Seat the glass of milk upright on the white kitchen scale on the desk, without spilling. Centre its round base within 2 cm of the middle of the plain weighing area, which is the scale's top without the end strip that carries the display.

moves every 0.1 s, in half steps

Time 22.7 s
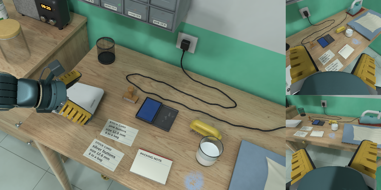C552 R538648243523530592597484481087e503556172 L472631354579551535533513407087e406544287

hold
L510506500
L523514500500502500500
L547528502499504498500
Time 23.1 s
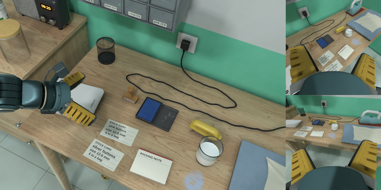C552 R538648243523530593597484481087e503556172 L475633354579551534532513406087e407544289

L570542503496504498500
L583552500496506498500
L589556498496506498500
L590558497498506497500
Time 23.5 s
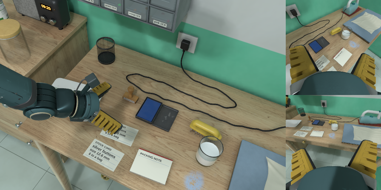C552 R538648243523530592597484481087e503556172 L492644355581551529529510405087e417547306

L592558496498508497500
L592560496496508498500
L591560494496508498500
L591560494496508495500
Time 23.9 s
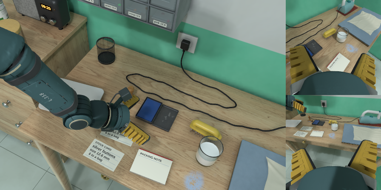C552 R538648243523530592597484481087e503556172 L509655354583550524524507403087e433556324

L588558494496508495500
L590560493496508498500
L587562492496508498500
L590564493496508498500
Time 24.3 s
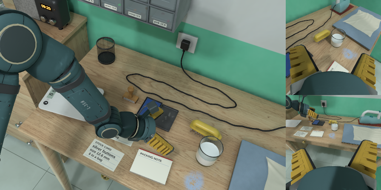C552 R538648243523530592597484481087e503556172 L530670353586549516517503402087e449569335

L588562494498508497500
L585560493498508497500e564572529
L581562494496506498500
L567552499496504498500
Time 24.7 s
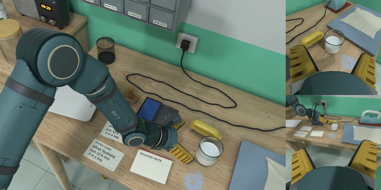C552 R538648243523530592597484481087e503556172 L548683352587548511512500401087e463584341

L548536501
L526520501
L510508500
hold
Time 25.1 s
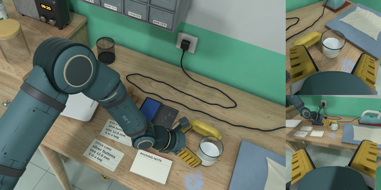C552 R538648243523530592597484481087e503556172 L553686352588547510512500401087e469590342

hold
L498500501500502500500
hold
L501502502
L508508501
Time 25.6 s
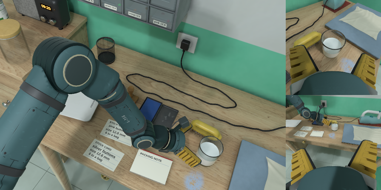C552 R538648243523530593597484481087e503556172 L553687352588547509511500401087e469590342

L517516502
L528530504
L538540504
L545546506
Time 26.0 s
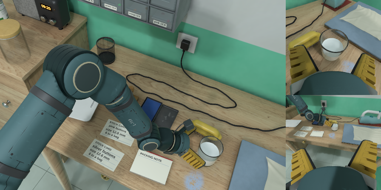C552 R538648243523530592597484481087e503556172 L558692353588547509511500401087e473596343

L548544507
L544536505
L535526503
L527518502
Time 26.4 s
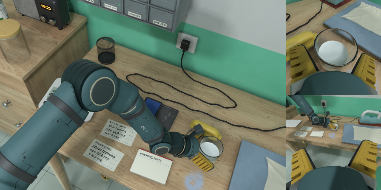C552 R538648243523530592597484481087e503556172 L567700354588547509510500401087e479606343

L518512501
hold
hold
L501502502500500500471
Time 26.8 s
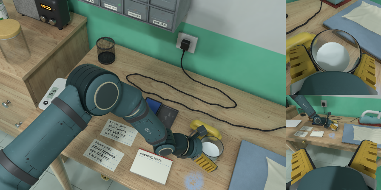C552 R538648243523530593597484481087e503556172 L570701354588547509511500401087e481608342

hold
hold
hold
L500500500
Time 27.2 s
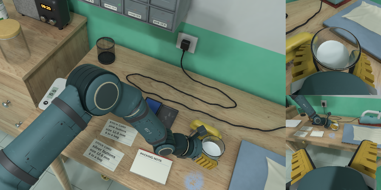C552 R538648243523530593597484481087e503556172 L570702354588547509511500401070e481608342

hold
hold
hold
L500490500
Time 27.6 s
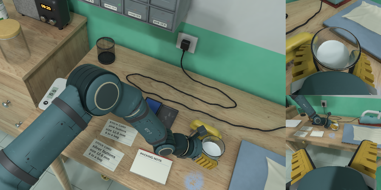C552 R538648243523530593597484481087e503556172 L570702354588547509511500401070e481608342

L500478500
L498458501
L494444502
L489436506
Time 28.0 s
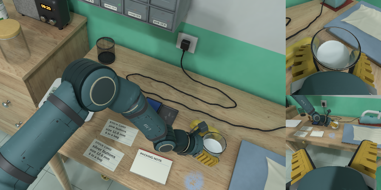C552 R538648243523530593597484481087e503556172 L569695354588547509511500401070e479602342

L485442506
L485458506
L488472507e478482507
L491488504
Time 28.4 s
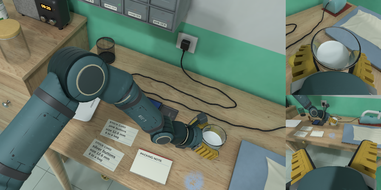C552 R538648243523530593597484481087e503556172 L566686356588547509510500401070e474595342

L495496504
hold
hold
L491488504500498500500
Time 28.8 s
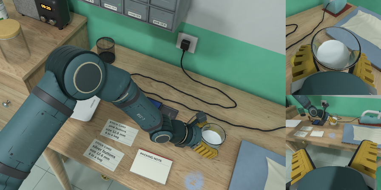C552 R538648243523530593597484481087e503556172 L566685356588547509511500401070e473595342

L479478508500496500500
L459470519500494500500
L440468527500490500500
L420472540502486499500
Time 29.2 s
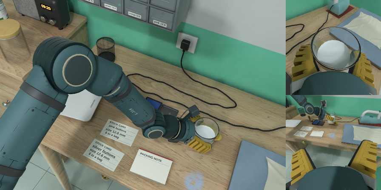C552 R538648243523530593597484481087e503556172 L558680360587547513515500401070e468588342

L407480545502482499500
L399490549500480500500
L394496552500478500500
L397500550499478498500
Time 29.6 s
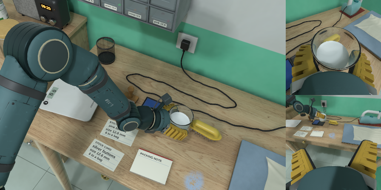C552 R538648243523530593597484481087e503556172 L537678369584547526529500404070e457581342

L397500550499476498500
L396498548500476500500
L395498550500476500500
L391500552500474500500e452488506
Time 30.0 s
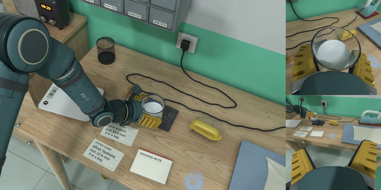C552 R538648243523530593597484481087e503556172 L515678379579547540545500411070e448577343

L397498550500474500500e454490505
L396498551500474500500
L395498550500474500500
L395500550500472500500
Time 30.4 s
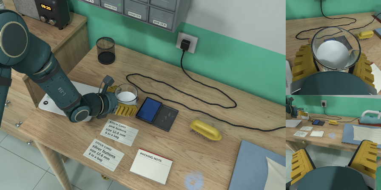C552 R538648243523530593597484481087e503556172 L493678389570547554561500421070e439575344

L394500552500472500500
L394498552500472500500
L395498550500474500500
L396502548501474502500
